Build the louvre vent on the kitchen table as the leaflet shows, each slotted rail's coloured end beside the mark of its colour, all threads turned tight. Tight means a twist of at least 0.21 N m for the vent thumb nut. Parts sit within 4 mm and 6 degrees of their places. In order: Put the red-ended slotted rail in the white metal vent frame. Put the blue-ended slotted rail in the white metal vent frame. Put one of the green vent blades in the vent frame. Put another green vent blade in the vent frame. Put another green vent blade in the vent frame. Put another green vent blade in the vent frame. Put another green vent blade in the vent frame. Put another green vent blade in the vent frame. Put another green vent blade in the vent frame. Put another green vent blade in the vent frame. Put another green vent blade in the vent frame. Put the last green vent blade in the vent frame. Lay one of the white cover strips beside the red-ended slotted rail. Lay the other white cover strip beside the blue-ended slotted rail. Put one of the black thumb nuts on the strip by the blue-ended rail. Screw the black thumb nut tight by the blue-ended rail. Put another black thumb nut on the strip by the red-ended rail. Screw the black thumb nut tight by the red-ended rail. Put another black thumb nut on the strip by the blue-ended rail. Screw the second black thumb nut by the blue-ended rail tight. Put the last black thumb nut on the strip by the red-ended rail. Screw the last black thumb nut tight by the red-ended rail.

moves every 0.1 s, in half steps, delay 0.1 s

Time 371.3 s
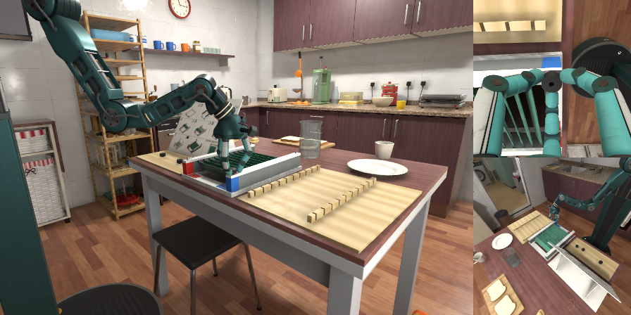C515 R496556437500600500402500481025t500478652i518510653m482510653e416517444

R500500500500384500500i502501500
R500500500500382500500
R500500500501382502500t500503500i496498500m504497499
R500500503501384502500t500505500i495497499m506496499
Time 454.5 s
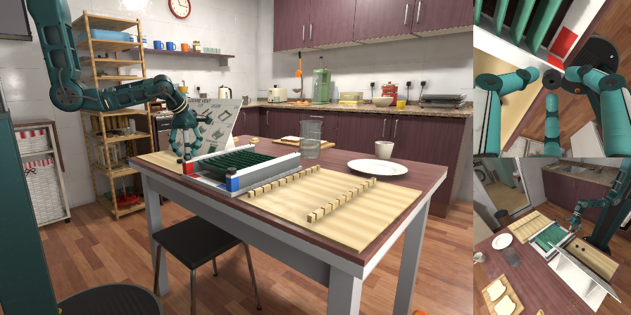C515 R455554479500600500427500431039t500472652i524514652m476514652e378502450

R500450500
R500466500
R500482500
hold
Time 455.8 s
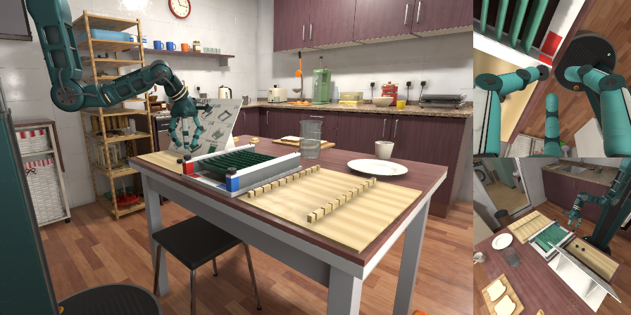C515 R457544472500600500423500436039t500472652i524514652m476514652e380502449

B495500450
B494500444
B494500438
B494500433
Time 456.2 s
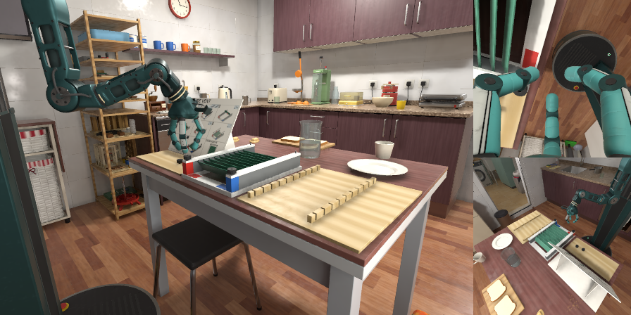C515 R459544457500600500414500448039t500472652i524514652m476514652e380502446

B493500429
R501500498 B492501424
B492501419
B492501416
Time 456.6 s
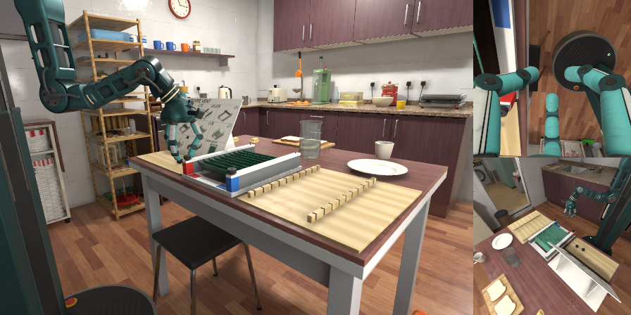C515 R459544435500600500406500467039t500472652i524514652m476514652e379502440

B491501414
R500500500500502500500 B491501412
B491501410
B491501409
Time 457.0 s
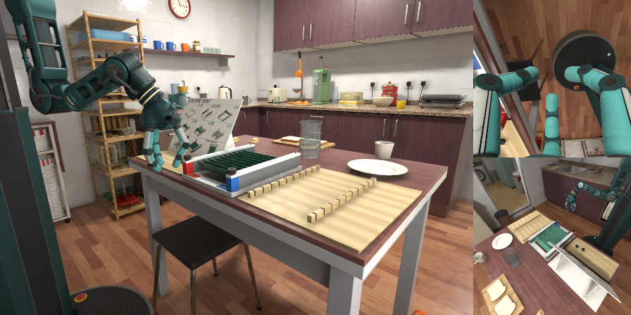C515 R452544409500600500400500491039t500472652i524514652m476514652e376502434

B491501409
B491501409
B491501411
B491501413
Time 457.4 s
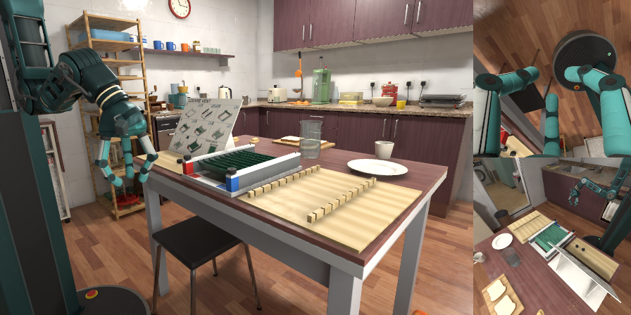C515 R439544385500600500401500517039t500472652i524514652m476514652e372502429

B492501416
B492501418
B492501422
B493501426
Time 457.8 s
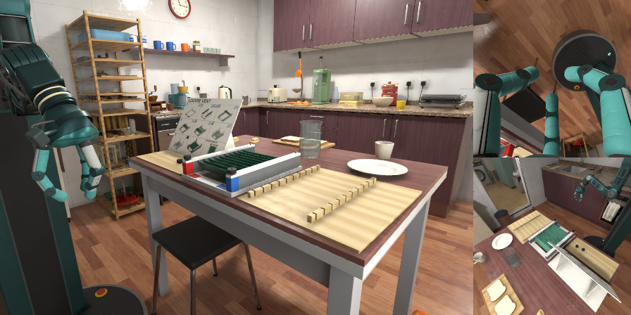C515 R422544366500600500408500540039t500472652i524514652m476514652e367502425

B493501431
B494501437
R501500502 B494501442
B495501448
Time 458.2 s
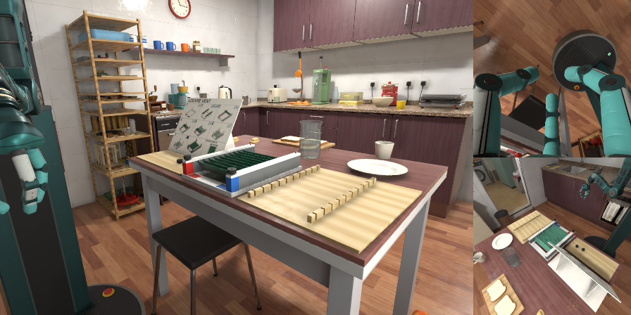C515 R405544355500600500418500557039t500472652i524514652m476514652e362502422

B496500455
B496500461
B497500468
B498500475
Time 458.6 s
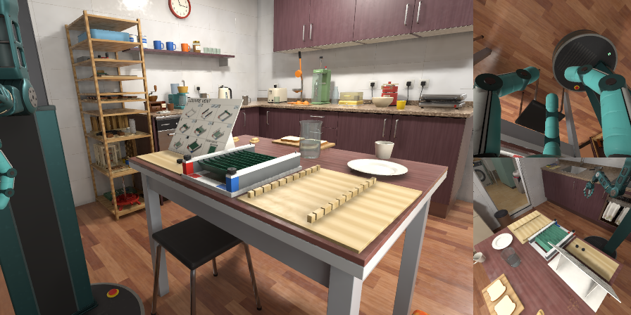C515 R393544349500600500425500567039t500472652i524514652m476514652e358502421

R503500501500498500500 B499500483
B499500490
B501500496
B507500501
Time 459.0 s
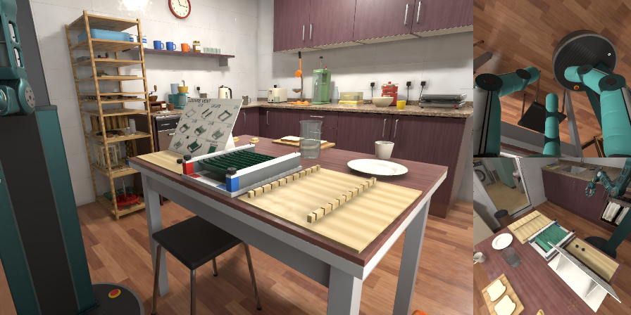C515 R389544347500600500428500569039t500472652i524514652m476514652e357502421

B516500503
B526500504
B536500504
B544500505
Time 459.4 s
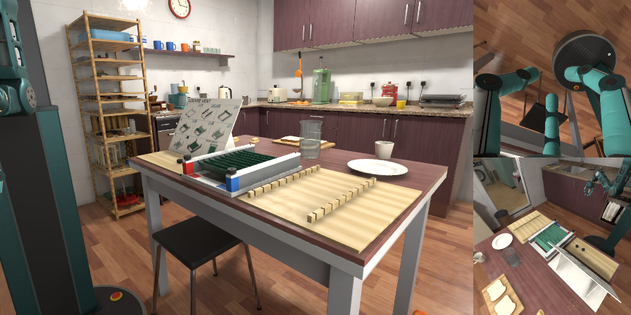C515 R394544343500600500427500569039t500472652i524514652m476514652e361502417

B552501507
B558501509
B564501508
R502500499 B568501508
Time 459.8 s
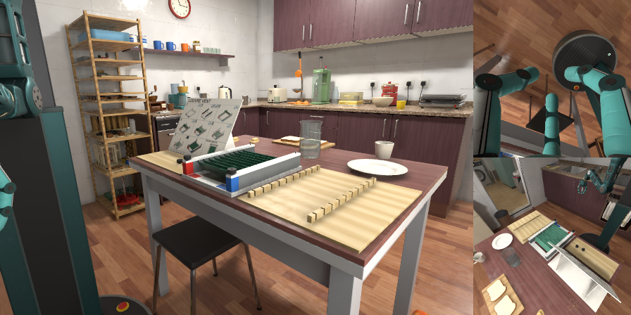C515 R411544328500600500426500567039t500472652i524514652m476514652e375502403

B572501509
B574501510
B575501510
B574501510
